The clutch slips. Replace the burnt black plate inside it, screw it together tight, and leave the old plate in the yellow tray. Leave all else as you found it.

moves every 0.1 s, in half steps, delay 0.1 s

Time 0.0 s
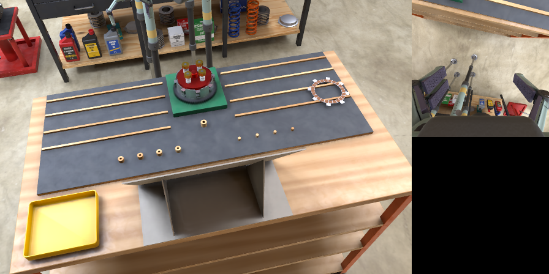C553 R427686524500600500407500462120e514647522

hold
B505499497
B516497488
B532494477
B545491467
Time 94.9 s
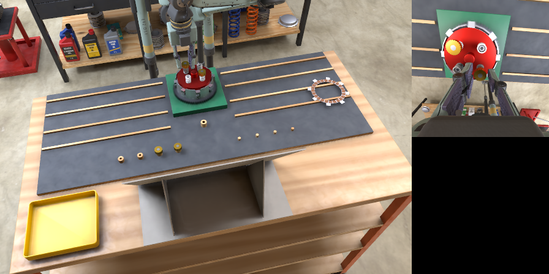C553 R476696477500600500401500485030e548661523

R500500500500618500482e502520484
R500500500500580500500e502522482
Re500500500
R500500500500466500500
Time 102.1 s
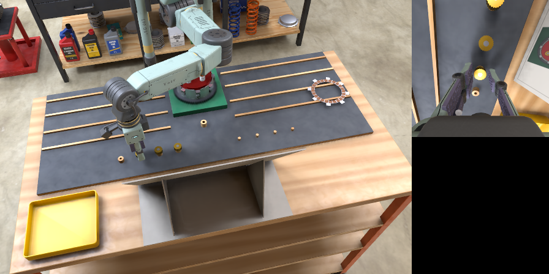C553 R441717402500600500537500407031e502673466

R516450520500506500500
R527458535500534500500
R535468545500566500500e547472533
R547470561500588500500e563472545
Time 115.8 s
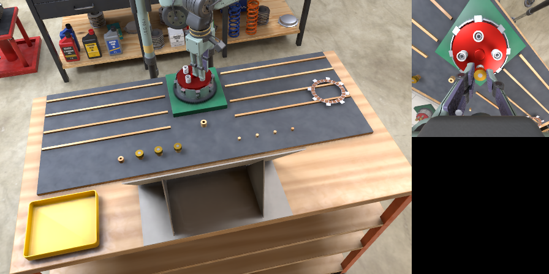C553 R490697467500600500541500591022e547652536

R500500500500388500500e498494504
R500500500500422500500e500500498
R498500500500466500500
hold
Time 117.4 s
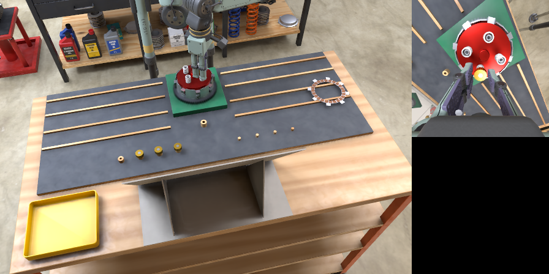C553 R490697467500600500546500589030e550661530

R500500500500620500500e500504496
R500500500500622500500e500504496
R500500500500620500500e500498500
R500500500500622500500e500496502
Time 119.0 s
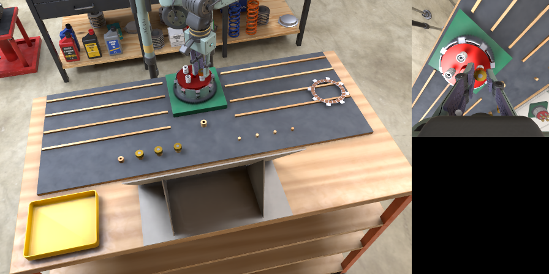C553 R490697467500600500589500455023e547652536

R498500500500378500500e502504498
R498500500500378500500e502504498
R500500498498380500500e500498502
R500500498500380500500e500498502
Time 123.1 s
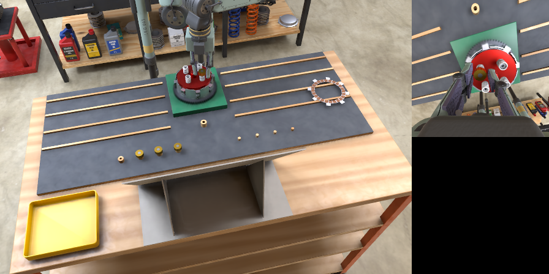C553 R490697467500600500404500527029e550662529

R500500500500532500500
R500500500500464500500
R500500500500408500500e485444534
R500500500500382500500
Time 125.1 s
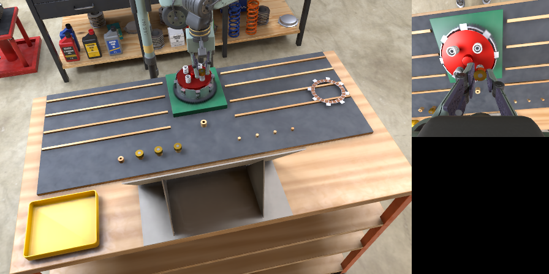C553 R490697467500600500595500532022e547651536

R500500500500378500500e504506498
R498500500500378500500e504508496
R498500500500376500500e500498502
R500500500500376500500e498494506
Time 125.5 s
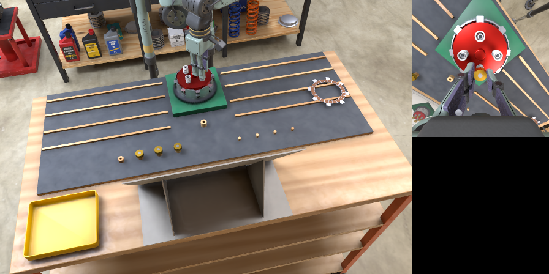C553 R490697467500600500546500589022e547652535

R500500500500380500510e500500502
R500500500500420500507
R500500500500460500500
Re500498502
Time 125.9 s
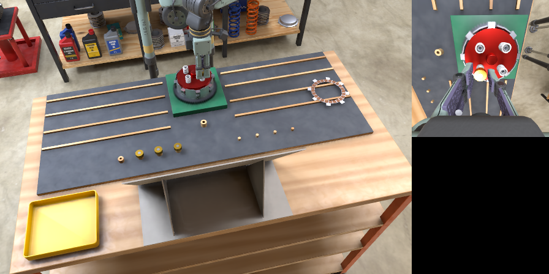C553 R490697467500600500477500597030e546650537

hold
R500500498500500500500
R500500500
hold
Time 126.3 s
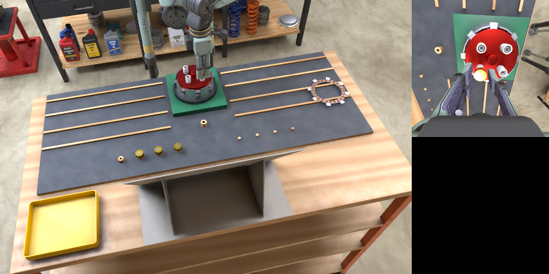C553 R490696467500600500476500597030e546650536

hold
hold
R500500500500550500500
R500500500500598500500
R500500498500620500500
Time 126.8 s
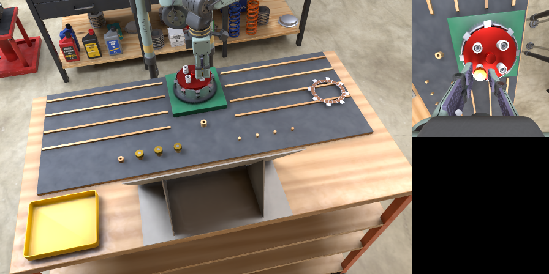C553 R490696467500600500509500600030e548656533

R500500500500624500500e513542474
R500500500500624500500e504512494
R500500500500624500500e500498500
R500500500500622500500e500498502
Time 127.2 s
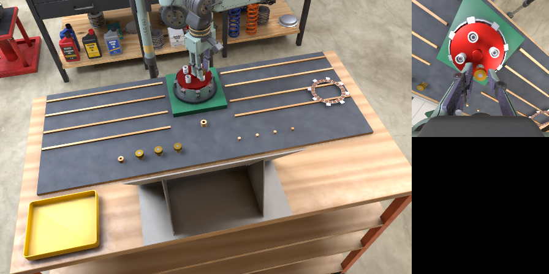C553 R490696467500600500583500555030e550661530

R500500500500624500500e502506498
R500500500500626500500e500504498
R500500500500624500500e500496502
R500500500500622500500e500498502
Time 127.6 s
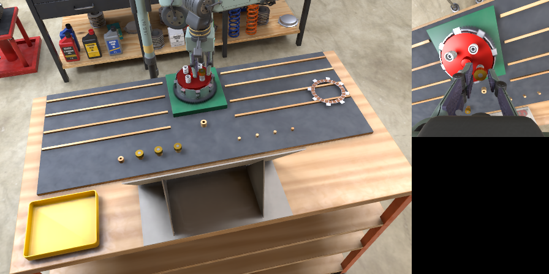C553 R490696467500600500598500479030e550661530

R500500500500622500500e500500500
R500502500500626500500e500500502
R500500500500624500500e500498502
R500500500500624500500e500498502
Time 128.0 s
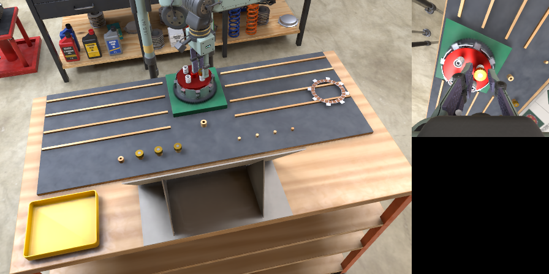C553 R490697467500600500546500411030e550661530

R500500500500624500500e500496504
R500500500500626500500e502504498
R500500500500622500500e502506496
R500500500500622500500e500500500
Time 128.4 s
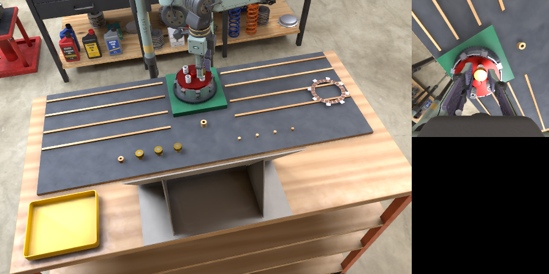C553 R490696467500600500460500409030e550661530

R500500500500624500500e498498500
R500500500500624500500e498498500
R500500500500624500500e500504496
R500500500500624500500e500502498
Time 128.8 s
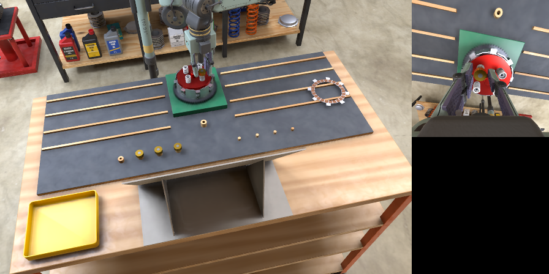C553 R490697467500600500401500485030e550661530

R500500500500616500482e502518486
R500500500500580500500
R500500500500532500500
R500500500500462500500
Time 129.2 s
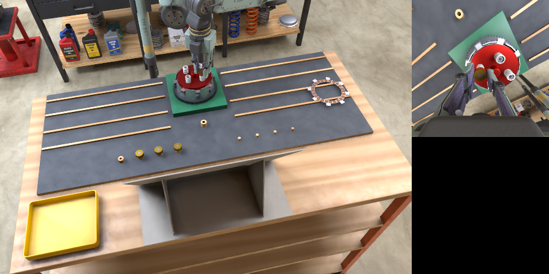C553 R490697467500600500409500541023e551665527

R500500500500408500500e487444536
R500500500500382500500
R500500500500374500500
R500500500500374500500e486464520
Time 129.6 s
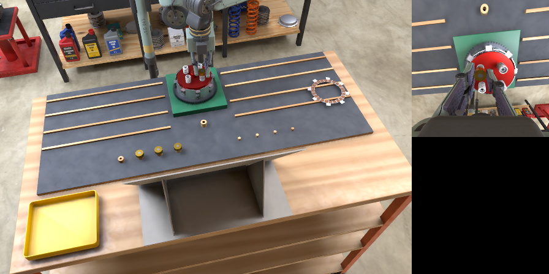C553 R490697467500600500402500478023e549656533

R500500500500378500500e496492502
R500500500502376500500e502504496
R500500500502376500500e500500498
R500500500500376500500e498498500
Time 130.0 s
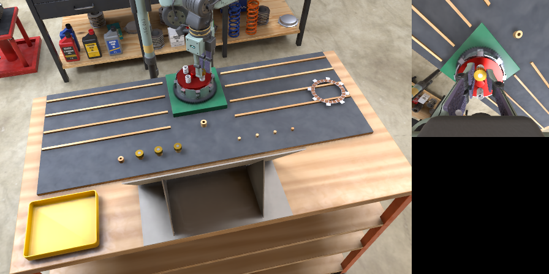C553 R490696467500600500465500406022e547652536

R500500500500374500500e500498500
R500500500500376500500e500500498
R500500500500374500500e500500498
R500500500500376500500e498498500
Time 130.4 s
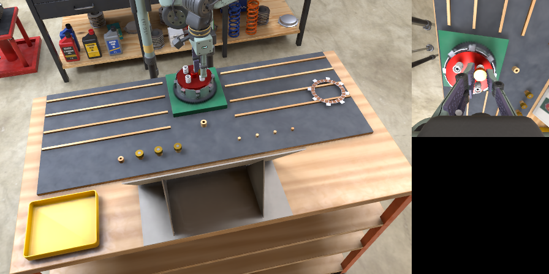C553 R490696467500600500551500414022e547652536

R500500500500374500500e500500500
R500500500500376502500e500502498
R500500500500376502500e502504500
R498500500500374500500e498496502
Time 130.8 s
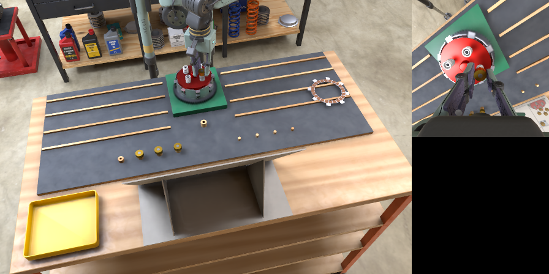C553 R490696467500600500599500486022e547651536

R498500500500374500500e500498502
R500500500500376502500e502504500
R500500500500376500500e502504498
R500500500500376500500e502504500
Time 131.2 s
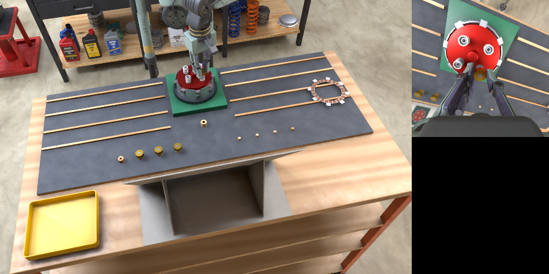C553 R490696467500600500572499569022e547651536

R500500500498376500500e502504500
R500500500500378500500e500496504
R500500500500384500510e494486510
R500500500500418500507
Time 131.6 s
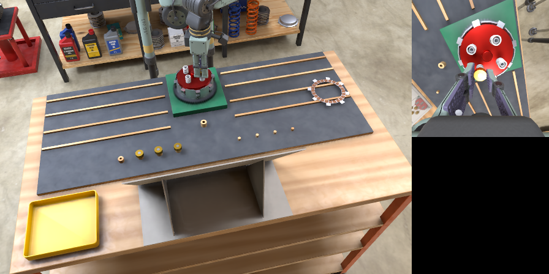C553 R490696467500600500493500600023e546650536

R500500500500470500500e498496504
R500500500498538500500
R500500500500592500500
R500500500500618500500
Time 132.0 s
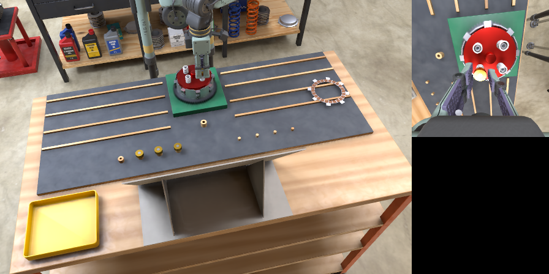C553 R490696468500600500510500600030e548654534

R500500498500624500500e515546468
R500500500500624500500e506524482
R500500500500624500500e502508494
R500502500500622500500e500504498
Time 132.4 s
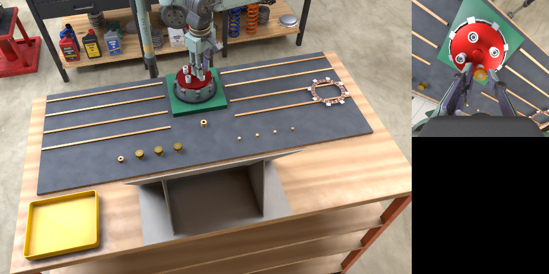C553 R490696467500600500584500555030e550661530

R500500500500622500500e500500500
R500500500500626500500e498494502
R500500500500624500500e498490506
R500500500500626500500e500500500
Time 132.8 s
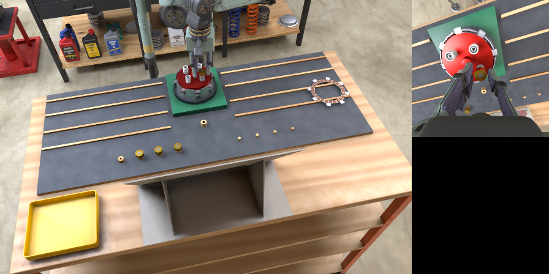C553 R490696467500600500598500481030e550661530

R500500500500626500500e502506498
R500500500500624500500e502502500
R500500500500622500500e500498502
R500500500500626500500e500498502
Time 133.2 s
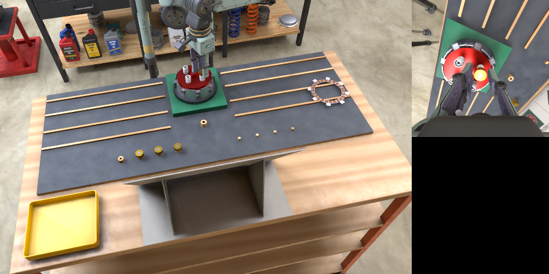C553 R490696467500600500546500411030e550661530

R500500500500622500500e502506498
R500500500500624500500e502504498
R500500500500622500500e500496504
R500500500500624500500e498490508
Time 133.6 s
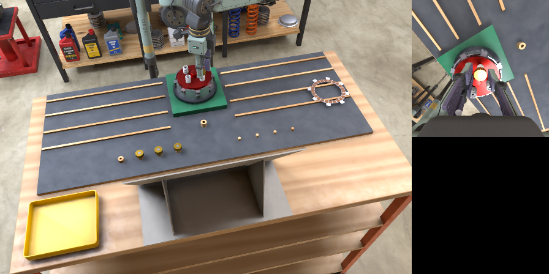C553 R490696467500600500450500414030e550661530

R500500500500624500500e500500500
R500500500500622500500e502506496
R500500500500626500500e500502498
R500500500500624500500e500498502
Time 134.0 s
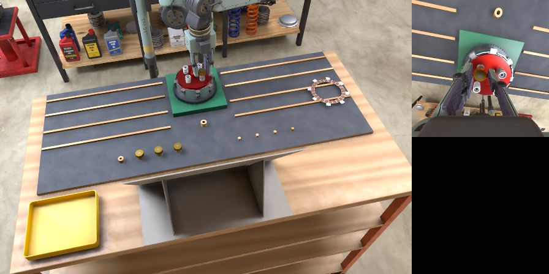C553 R490696467500600500401500485030e550661530

R500500500500616500482e502512492
R500500500500580500500
R500500500500538500500
hold
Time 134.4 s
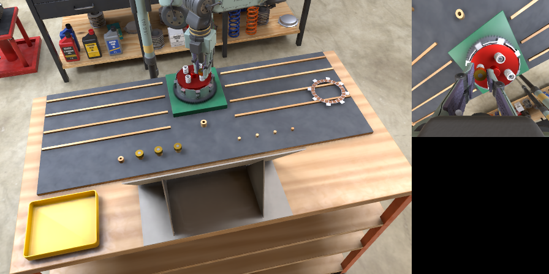C553 R490696467500600500410500543023e551664528

hold
R500500500500500500500
hold
hold
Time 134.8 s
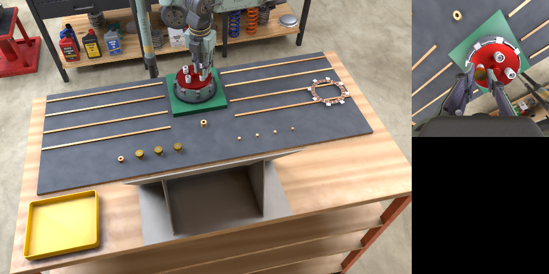C553 R490696467500600500410500544022e551664528

hold
R500500500500450500500e494468520
R500500500500402500500
R500500500500378500500e479430544
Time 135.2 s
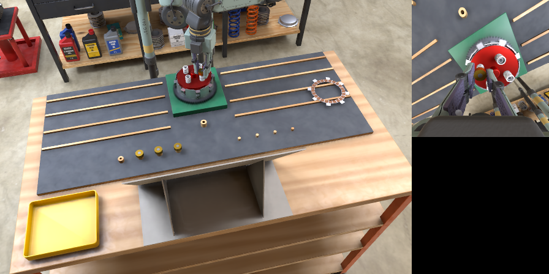C553 R490696467500600500401500512022e549659531

R500500500500376500500e481446534
R500500500500374500500e490472516
R500500500500374500500e498494504
R500500500500378500500e500500500
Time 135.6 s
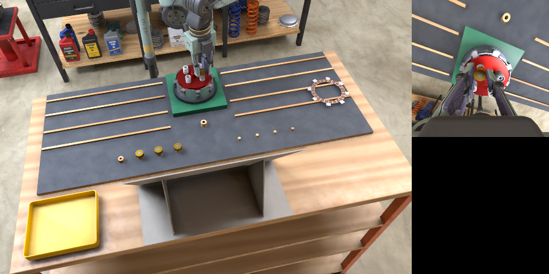C553 R490696467500600500429500430022e547652536

R500500500500376500500e500500500
R500500500500378500500e500498500
R500500500500374500500e500500500
R500500500500374500500e500502500
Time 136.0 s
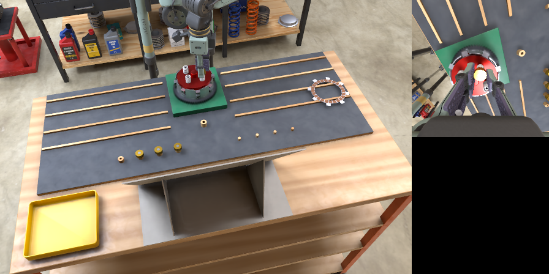C553 R490696467500600500498500400022e547652536

R500500500500376500500e500502500
R500500500500376500500e498496502
R500500500500376500500e500496502
R500500500500374500500e502500500
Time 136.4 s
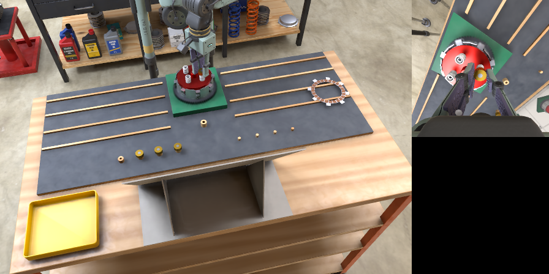C553 R490696467500600500583500445022e547651536

R500500500500374500500e502504498
R500500500500376500500e502506498
R500500500500374500500e498494504
R498500500500378500500e498492506
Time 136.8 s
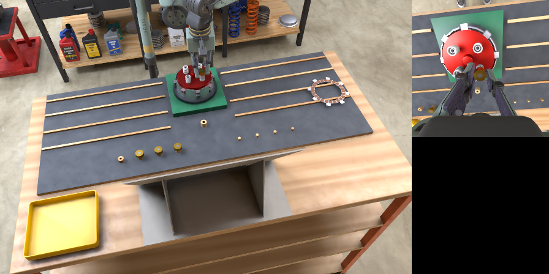C553 R490696467500600500595500531022e547651536

R498500500500376500500e500498502
R498500500500376500500e502506496
R500500500500378500500e502506496
R500500500500376500500e498496504
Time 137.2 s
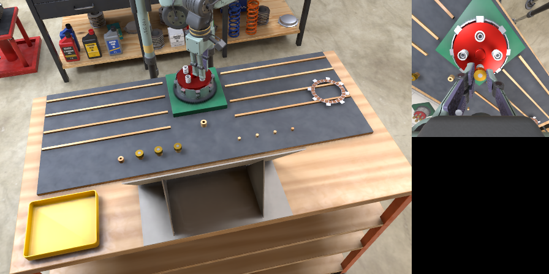C553 R490696467500600500535500594022e547651536

R500500500500384500510e498494504
R498500500500420500507e498494502
hold
R500500500500536500500
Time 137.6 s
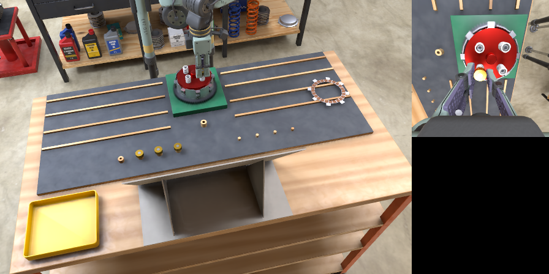C553 R490696467500600500479500598023e546650536

R500500500500592500500
R500500498500620500500
R500500498500622500500e513544472
R500500500500624500500e504516490
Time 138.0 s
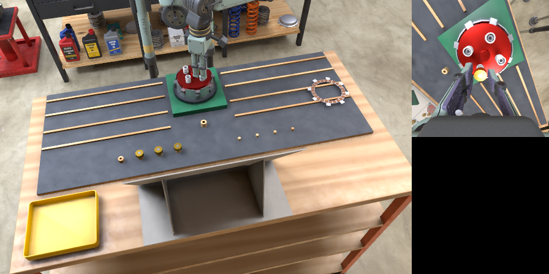C553 R490696467500600500541500591030e549658531

R500500502500626500500e498498500
R500500500500624500500e502504498
R500500500500622500500e500504496
R500500500500622500500e500498500
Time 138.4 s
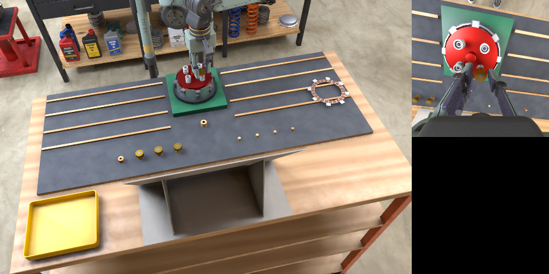C553 R490696467500600500599500513030e550661530

R500500500500624500500e500498502
R500500500500626500500e500498502
R500502500500624500500e500498502
R500500500500626500500e502502500
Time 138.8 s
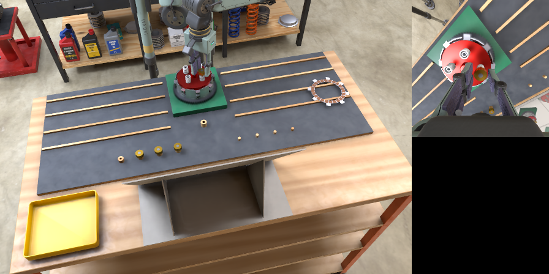C553 R490696467500600500572500431030e550661530

R500500500500624500500e500500500
R500500500500624500500e500496504
R500500500500622500500e502502500
R500500500500624500500e502506498
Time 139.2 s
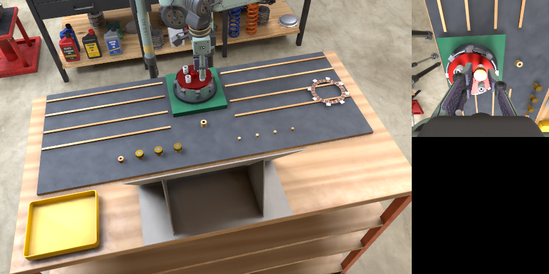C553 R490696467500600500504500400030e550660530

R500500500500624500500e500502500
R500500500500622500500e500498502
R500498500500626500500e500496504
R500500500500626500500e500496504
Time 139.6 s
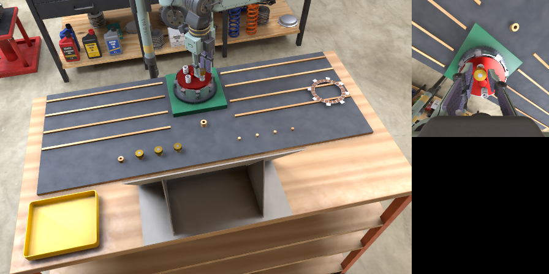C553 R490696467500600500418500443030e550661530

R500500500500626500500e500504498
R500500500500624500500e502504498
R500500500500616500482e504520486
R500500500500580500500
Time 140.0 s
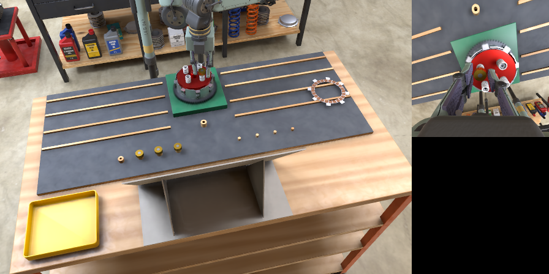C553 R490696467500600500404500527029e550662529

hold
R500500500500468500500
R500500500500416500500e487448532
R500500500500390500500
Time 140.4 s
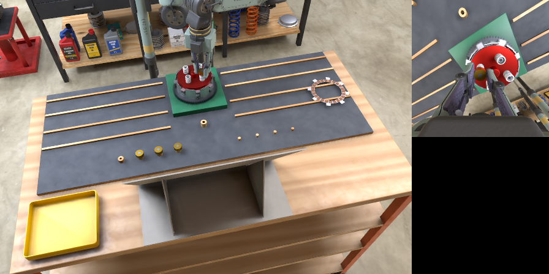C553 R490696467500600500401500514023e550660531

R500500500500386500500
R500500500500388500500e488466520
R500500500500386500500e496492504
R500500500500384500500e500504496
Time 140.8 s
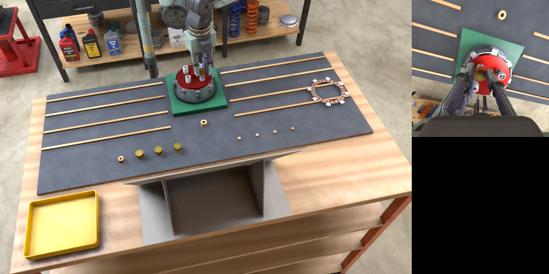C553 R490696467500600500416500446023e547652535

R500500500500386500500e498498500
R500500500500388500500e498496502
R500500500500386500500e500500500
R500500500500388500500e502502498
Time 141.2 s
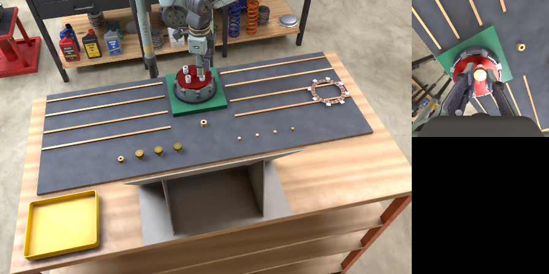C553 R490696467500600500492500400023e547652535

R500500500500384500500e500498500
R500500500500384500500e500496504
R500500500500388502500e500500502
R500500500500386500500e502502500
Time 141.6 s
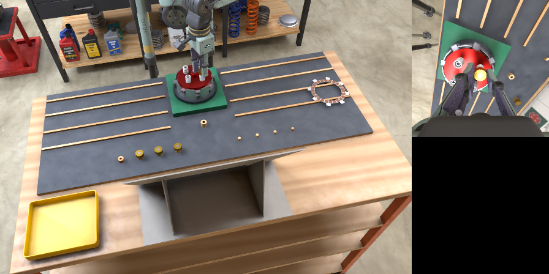C553 R490696467500600500560500420023e547652535

R500500500500384500500e500498502
R500500500500386500500e498496502
R500500500500386500500e500500500
R500500500500386500500e502504498
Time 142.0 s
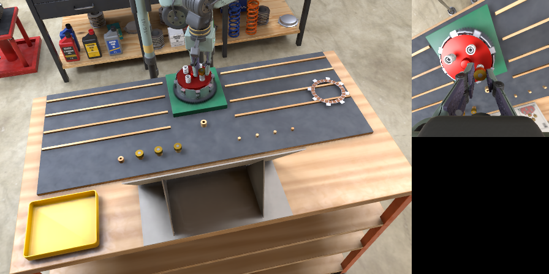C553 R490696467500600500600500500023e547651536

R500500500500386500500e500498502
R500500500500388500500e498496504
R500500500500386500500e500500502
R500498500500382500500e502504498
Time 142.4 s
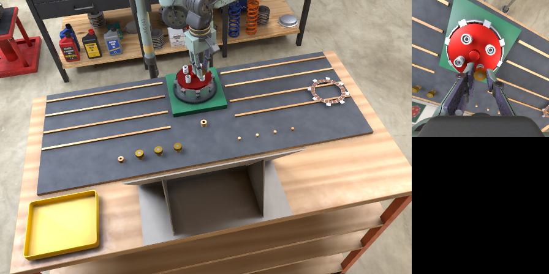C553 R490696467500600500575500566023e547651536

R500496500500380500500e502504496
R498494500500378500500e496490504
R498494500500384500500e496492504
R500496500500428500500
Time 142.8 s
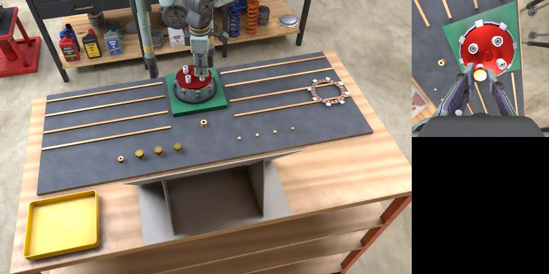C553 R490695467500600500498500600023e546651536

R500500500500472500500
R500500500500494500500
hold
R500496500e502504496
